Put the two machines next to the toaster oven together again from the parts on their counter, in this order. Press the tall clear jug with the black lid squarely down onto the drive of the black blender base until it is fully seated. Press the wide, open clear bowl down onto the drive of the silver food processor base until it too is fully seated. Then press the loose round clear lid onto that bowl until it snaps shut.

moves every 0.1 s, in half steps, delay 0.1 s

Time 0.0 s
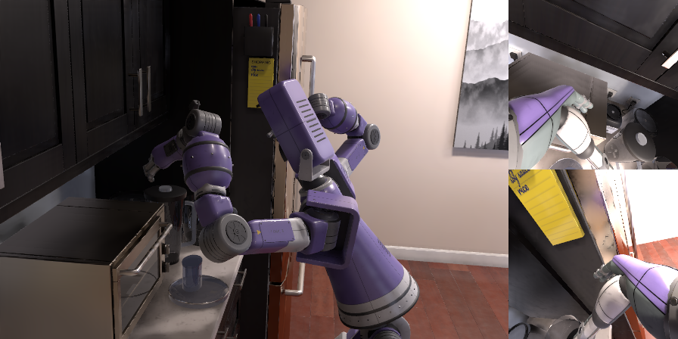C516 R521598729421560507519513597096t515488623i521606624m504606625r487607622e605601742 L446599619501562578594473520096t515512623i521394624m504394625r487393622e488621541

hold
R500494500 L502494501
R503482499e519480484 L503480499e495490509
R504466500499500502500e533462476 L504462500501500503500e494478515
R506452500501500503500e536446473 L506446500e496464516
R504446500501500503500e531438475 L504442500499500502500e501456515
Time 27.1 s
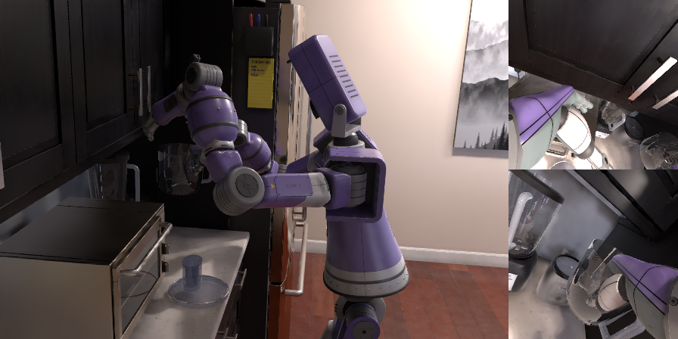C516 R453631716475596512414472544000t516545624i520560624m504554625r488554621e531641734 L446570619501562578594473520096t515512623i521394624m504394625r487393622e495596550

R461506500503490503500
R483504500
hold
hold
R502498501503500503500
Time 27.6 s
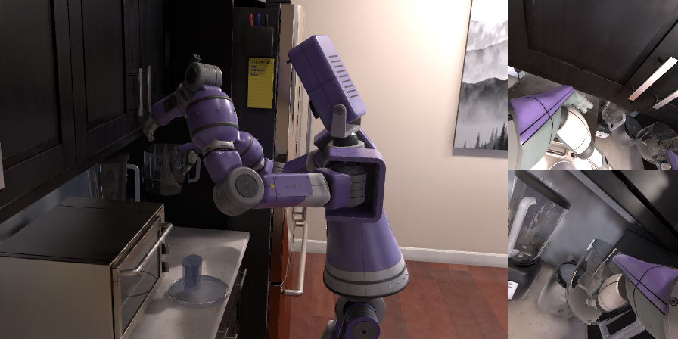C516 R444632716474596510411472537000t516545624i520560623m504554625r488554621e528640732 L446570619501562578594473520096t515512623i521394624m504394625r487393622e494596550

R485498499
R461498496
R438498494
R426500491
R426502493501500503500t500530483i500493498m501487493
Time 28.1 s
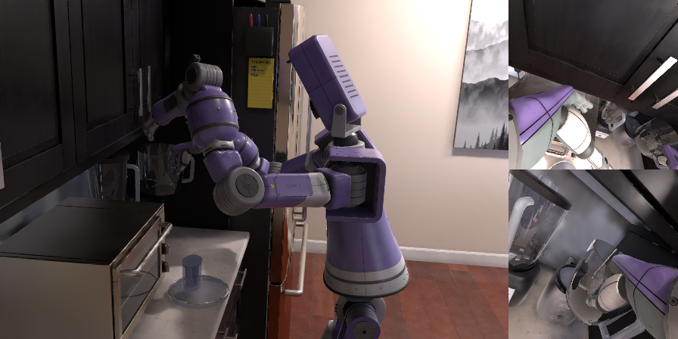C516 R436632716474596510411472537000t516545624i520560623m504554625r488554621e524639729 L446571619501562578594473520096t515512623i521394624m504394625r487393622e494596550

R427504494500500500500
R432506493
R440508494502500501500
R452510497501500503500
R467510498501500503500
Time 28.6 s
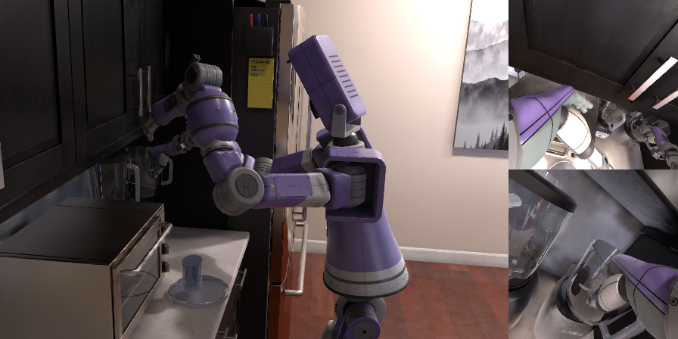C516 R418635714476597509411474537000t516545624i520560623m502554625r488554621e514633720 L446571619501562578594473520096t515512623i521394624m504394625r487393622e494596550

R480508497
hold
Rt500530483m503486492
hold
hold
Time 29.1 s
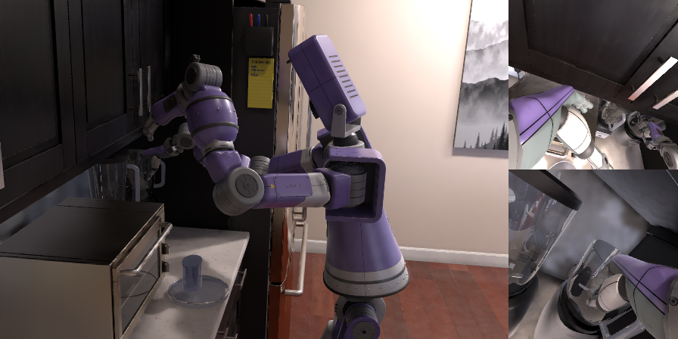C516 R413637714476597509411475537000t515545624i520560623m502553625r488554621e511631717 L446571619501562578594473520096t515512623i521394624m504394625r487393622e495596550

hold
R501498498
R501500498
R501502498
R503504499t499530483m504486492r500499500
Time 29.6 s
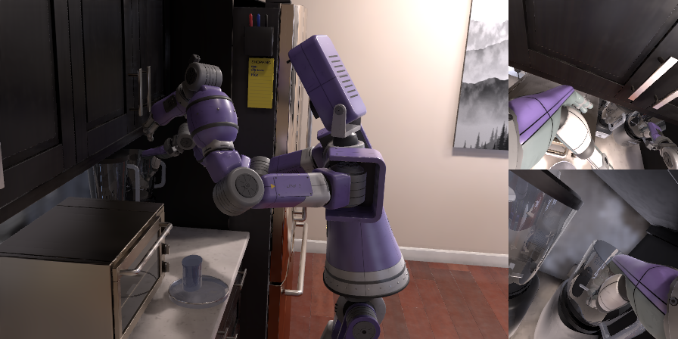C516 R413637714476597509411474537000t515545624i520560624m501553625r487554621e511631717 L446571619501562578594473520096t515512623i521394624m504394625r487393622e494596550

R503506499
R500504500
R500504500m503486491r501500500
R500504500
R500504500500500500500
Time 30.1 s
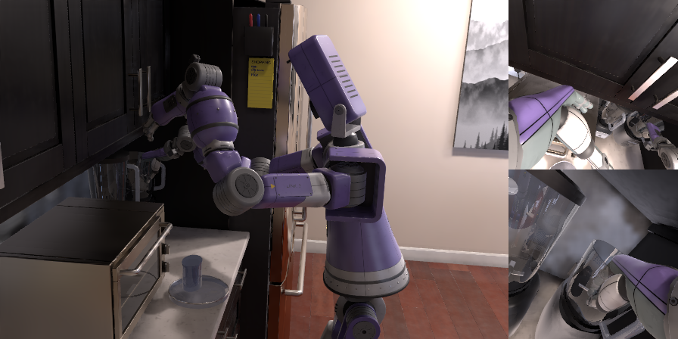C516 R413639714476597509411474537000t515545624i520560623m503553625r487554621e512632717 L446571619501562578594473520096t515512623i521394624m504394625r487393622e494596550

R499502502498500499500t498530483i501494498r500498499
R499504504498500499500
R499506502498500499500
R500506500
R500506500
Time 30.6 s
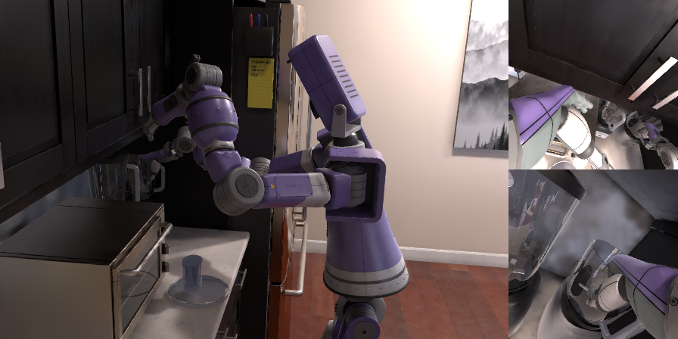C516 R413641714478597507410477538000t515545624i521560624m504554625r488554621e512632717 L446570619501562578594473520096t515512623i521394624m504394625r487393622e495596550

hold
R500506500
hold
R500498500502500501500 L500500500
hold
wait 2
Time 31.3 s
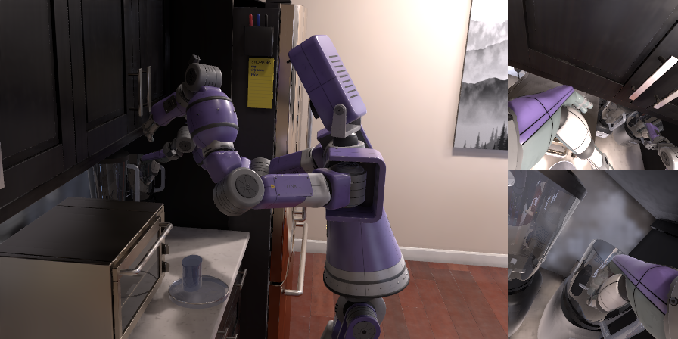C516 R413641714478597507410477538000t515545624i521560624m504554625r488554621e512632717 L446571619501562578594473520096t515512623i521394624m504394625r487393622e494596550

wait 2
R500498500498500499500t497520491i500496499m501490495
R499496502t499505498i500499500m500498499r500499500
R500494500t500499500i500501500m500501500r500501500
Rt500499500i500502500r500502500 L500500500
R500496500t500499500i500502500m500502500r500503500
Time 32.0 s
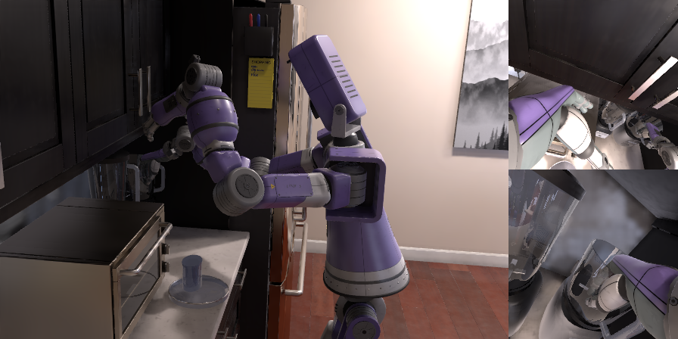C516 R413641714478597506410478538000t516543624i521561624m503555625r488555621e511632717 L446571619501562578594473520096t515512623i521394624m504394625r487393622e495596550

R500492500t500499499i500503500m500503500r500503500
R502474501501502509500t499491500i500508501m500508500r500507500
R504452500502504518500t499480499i500515501m500513500r500511500
R511434498503506527500t499477500i500519501m500517500r500515501
R518428492505508532500t500478500i500521501m500518500r500517501
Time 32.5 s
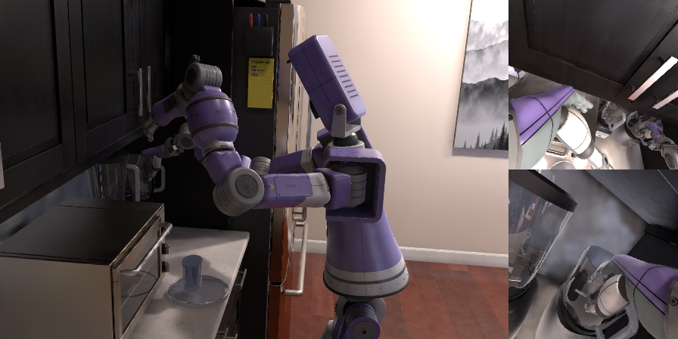C516 R413635714472596507412471539017t515534624i521570625m503563625r488562621e512632718 L446571619501562578594473520096t515512623i521394624m504394625r487393622e495596550

R533430487505508536500t500486500m501514500r500514501
R548442482504508536500i500507500r500510500
R568458472504508534500t500497500i500500499
R584470465505508532500i500497499
R587482462501506520500i500496500e536536513
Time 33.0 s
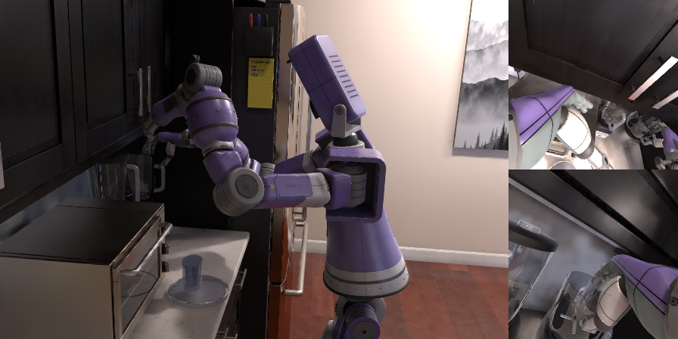C516 R422618710445582514429445543059t515512624i521589625m504582625r488582622e518640721 L446571619501562578594473520096t515512623i521394624m504394625r487393622e495596550

R584490465500502506500i500496500
R566496472i500496500
R552502477i500496500
R529502485
hold
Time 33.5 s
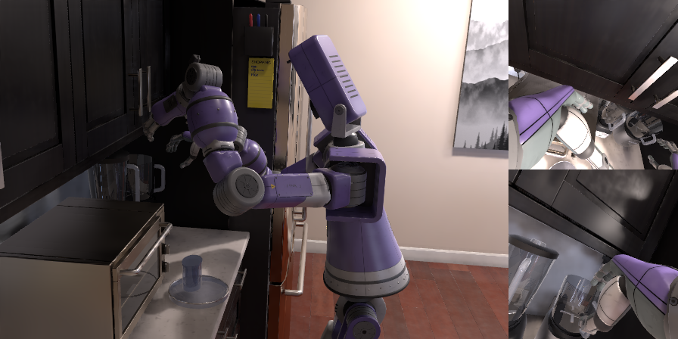C516 R441615702438577516435438544056t515511624i521583625m504582625r488583622e525646723 L446571619501562578594473520096t515512623i521394624m504394625r487393622e494596550

hold
hold
hold
R505520481490492503500t500497500i500503500m500503500r500503500
R510542461481486504500t500492500i500509500m500508500r500509500
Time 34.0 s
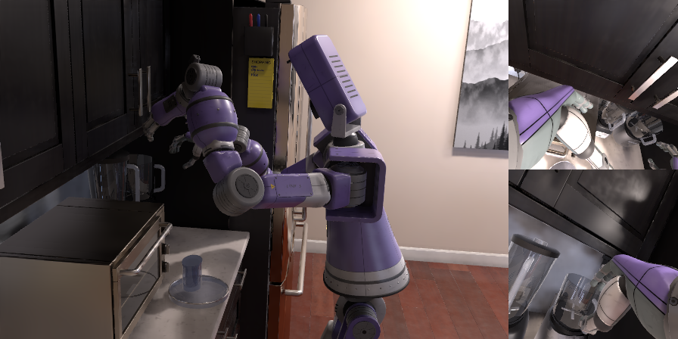C516 R443615701438577516435439544056t515511624i521582625m504582625r488583622e525646723 L446571619501562578594473520096t515512623i521394624m504394625r487393622e494596550

R515560450473480505500t500486500i500514500m500513500r500514500
R516562446470478506500t500486500i500513500m500514500r500514500
R518566442468476505500m500509500e559550490
R520564441468478505500e561544491
R520564441469478503500i500501500
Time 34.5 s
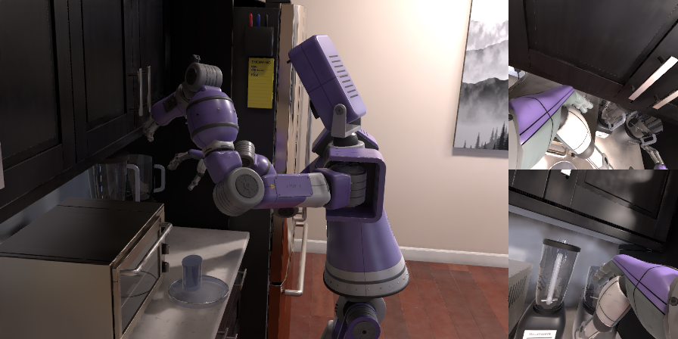C516 R446629687435575487429446546086t515496624i521597625m504598625r488599622e536659720 L446571619501562578594473520096t515512623i521394624m504394625r487393622e494596550

R520564441469476503500
R523564440469476503500
R525564441468478505500
R525564441466478504500
R525562441467478502500
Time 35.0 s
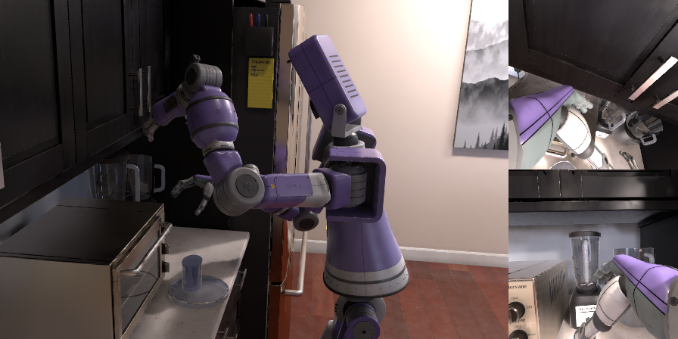C516 R452646670438564454422456544089t515495624i521599625m504598625r488600622e554669716 L446571619501562578594473520096t515512623i521394624m504394625r487393622e495596550

R527564440467476502500
R527562440467478502500
R530562439467478502500
R532562439467480502500
R532560444470480501500
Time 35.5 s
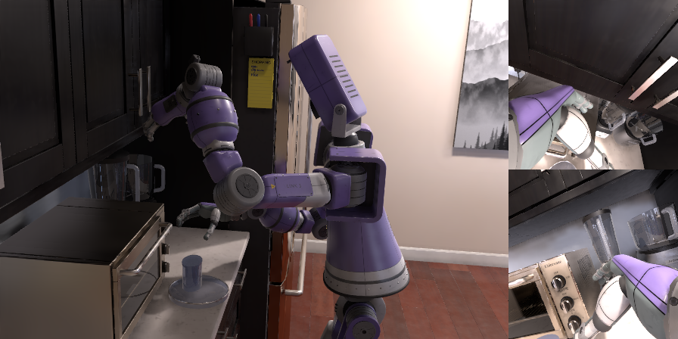C516 R460661653449544426414467539089t515495624i521599625m504598625r488600622e568674712 L446571619501562578594473520096t515512623i521394624m504394625r487393622e495596550

R528552449471482502500
R525544456476486502500
R519534467482490502500
R512518481491494501500
hold
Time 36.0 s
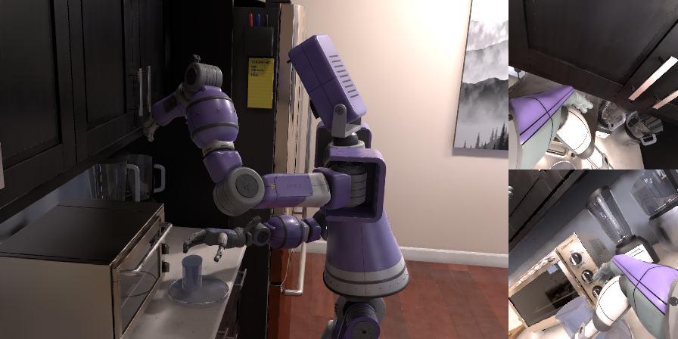C516 R467674640460524411409474534089t515495624i521599625m504598625r488600622e573675711 L446571619501562578594473520096t515512623i521394624m504394625r487393622e495596550

hold
hold
R487516478500498500500t500504500i500496500m500497500r500498500
R478534457498496499500t500506501i500497501m500499500r500495500
R473542447498496499500t501517501i500491501m500495500
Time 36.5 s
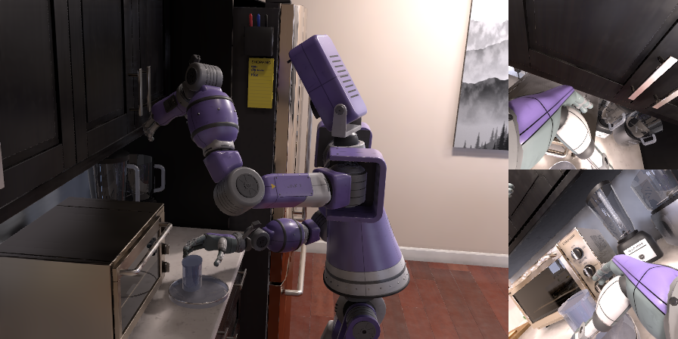C516 R466676637462523410409475532085t515497624i521596625m504597625r488599622e572675710 L447571619501562578594473520096t515512623i521394624m504394625r487393622e495596550

R476540450500496500500t500503500i500499500m500499500
R481530459t500512500i500493500m500496500
R487520467t500493499i500503499m500499500
R494510481
hold
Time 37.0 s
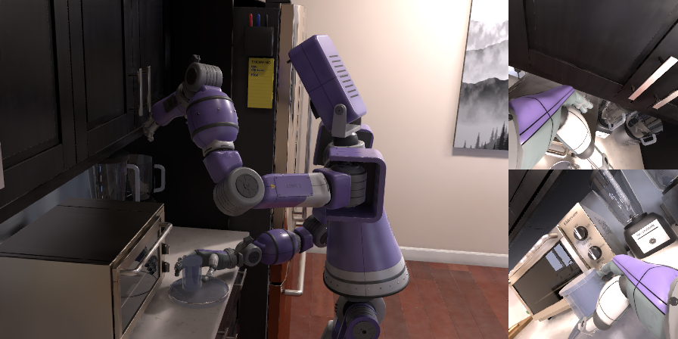C516 R461684625464522409408475530072t515506625i521591626m504594625r488595622e564677701 L446571619501562578594473520096t515512623i521394624m504394625r487393622e495596550

Ri500501500
hold
Rt500504500i500496500m500497500r500498500
Rt500506500i500495500m500495500r500496500
Rt500506500i500495500m500495500r500496500
Rt500506500i500494500m500495500r500496500
Rt500505500i500495500m500495500r500496500
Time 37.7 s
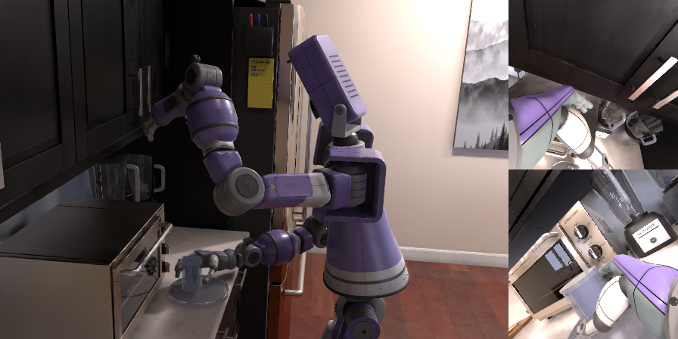C516 R461685625464522409408475530069t515505624i521589625m504589625r488591622e564677700 L446571619501562578594473520096t515512623i521394624m504394625r487393622e495596550

Rt500505500i500495500m500495500r500496500
Rt499505500i500495500m500495500r500496500
Rt499505500i500495500m500495500r500495500
Ri500499500m500495500r500495500
Rt500499500m500495500r500495500
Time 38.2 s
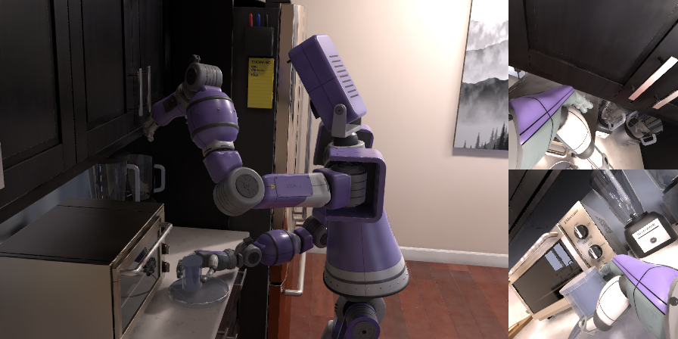C516 R461685625464522409408475530056t515511624i521583625m504582625r488585622e564677700 L446571619501562578594473520096t515512623i521394624m504394625r487393622e495596550

Rm500495500r500495500
Rt500509500i500495500m500498500r500494500
Rt502530495i500484499m500494499
Rt504547486i499475495m500489497
R499496502t504550482i499471494m500486496
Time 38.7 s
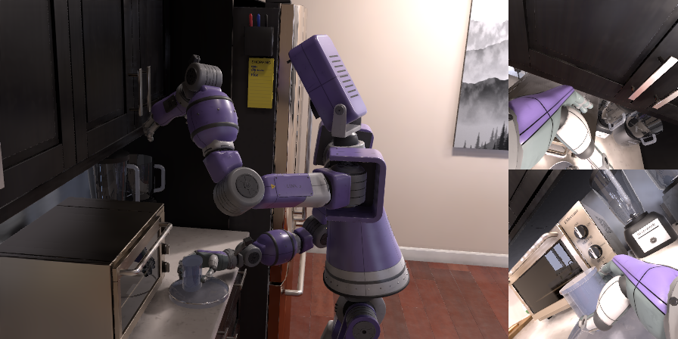C516 R461685625464522409408475530053t515513625i521582625m504579626r488577622e564677700 L446571619501562578594473520096t515512623i521394624m504394625r487393622e495596550

R505478510500504500500t504549481i499468492m500482495r500492498
R513458522500508500500i500467492
R520440542500512500500
R522430562500514500500t504549480
R514426571500514500500
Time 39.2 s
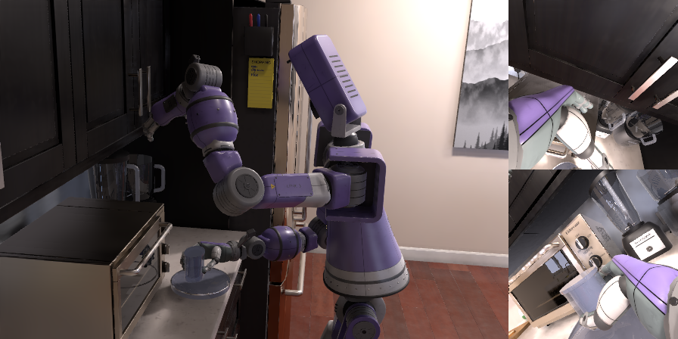C516 R464677630460523411410475535050t515515625i520581625m504578625r487576621e570678700 L446571619501562578594473520096t515512623i521394624m504394625r487393622e495596550

R505426577500512500500e522492532
R496428578499514502500e508492535
R489428579499514502500e498492529
R481430578498516499500e489494524
R475428576500516500500e479492522
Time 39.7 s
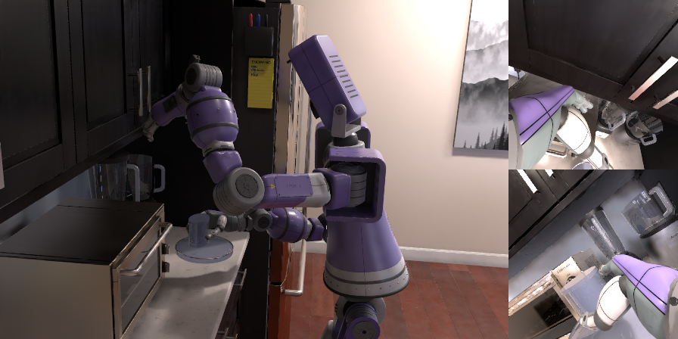C516 R464658651449523417415475546050t515515624i521581625m504578625r487575621e575676707 L446571619501562578594472520096t515512623i521394624m504394625r487393622e494596550

R472432575500516500500e471492519
R469432576499516502500
R471434577500516500500
R472434575500516500500
R473432576500516500500
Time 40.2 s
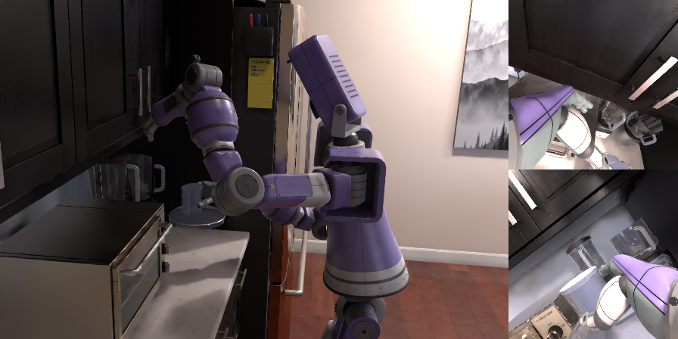C516 R456640671438523425422475558050t515515624i521581625m504578625r487575621e567673713 L446571619501562578594473520096t515512623i521394624m504394625r487393622e495596550

R475432576500518500500
R477432579500518500500
R477436579500518500500
R476438581500518500500
R475436583499520502500e458468531
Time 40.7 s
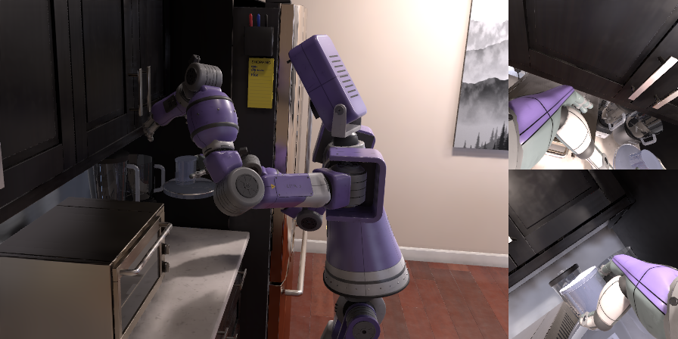C516 R449622692427523436432475569050t515515624i521581625m504578625r487575621e556668720 L446571619501562578594473520096t515512623i521394624m504394625r487393622e495596550

R473442582500520500500
R470446585500520500500
R462456584500520500500
R455464584500522500500
R451478578500520500500
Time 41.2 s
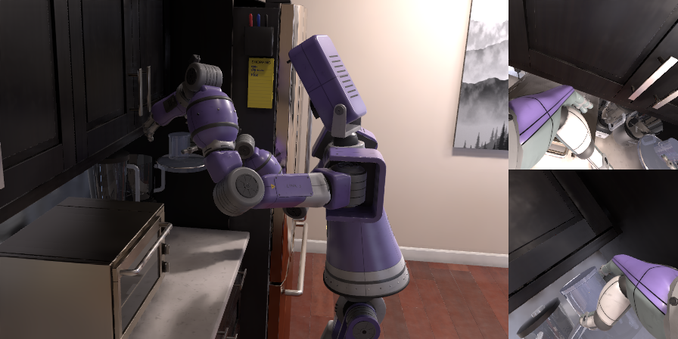C516 R441608715417522449445475580050t515515624i521581625m504578625r487575621e545659727 L446571619501562578594473520096t515512623i521394624m504394625r487393622e495596550

R452490570500518500500
R458502555500514500500
R465506540502512501500
R480506520
hold
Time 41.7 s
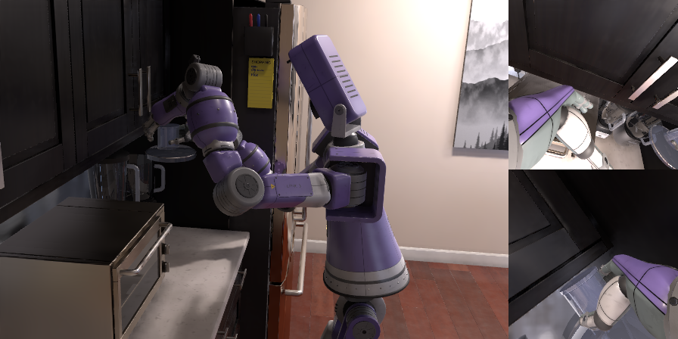C516 R429605732410523462457475587050t515515624i521581625m504578625r487575621e537654727 L446571619501562578594473520096t515512623i521394624m504394625r487393622e495596550

R500500500t503550480i500469492r501494500
hold
R496500500
R470500499
R443500498498500499500r500492498
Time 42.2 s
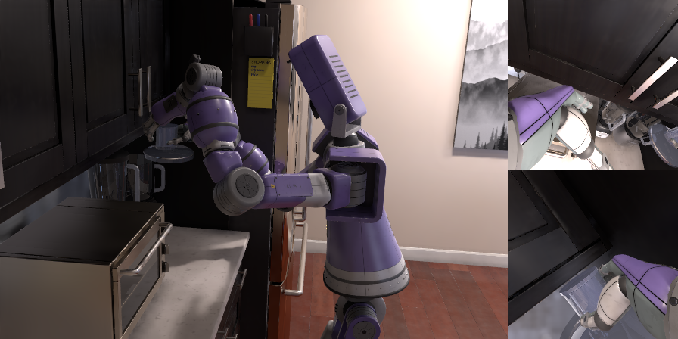C516 R428605733410523463458475587050t514515624i521581625m504578625r488576622e536654727 L446571619501562578594473520096t515512623i521394624m504394625r487393622e495596550

R424502497
R420502497e448464480
R420502497e450460481
R423502499e448460478
R430506499498502499500e454462476
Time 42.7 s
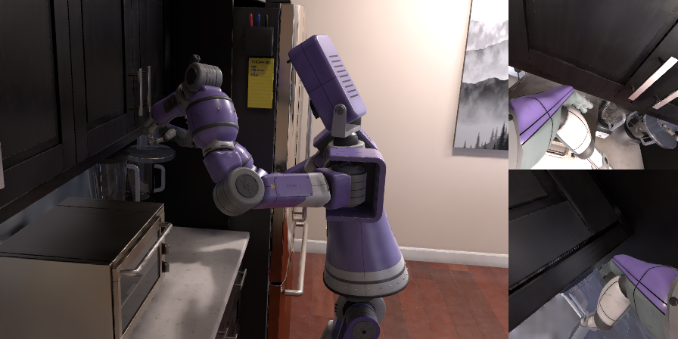C516 R409606732410523462457476587050t514514624i521581625m504578625r488576622e524646722 L446571619501562578594473520096t515512623i521394624m504394625r487393622e495596550

R437506497
R451504499
R466510500501500498500
R481506499
hold
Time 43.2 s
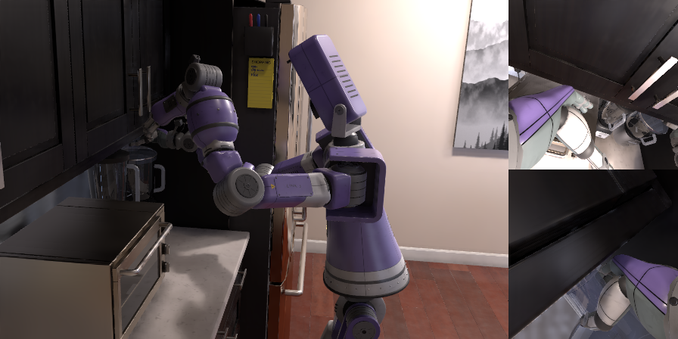C516 R394608732410523462457476587050t514514624i521581625m504578625r488576622e514637717 L446571619501562578594473520096t515512623i521394624m504394625r487393622e495596550

Rt506550480r500493499
hold
hold
R501502503497500501500
R501504503497500503500
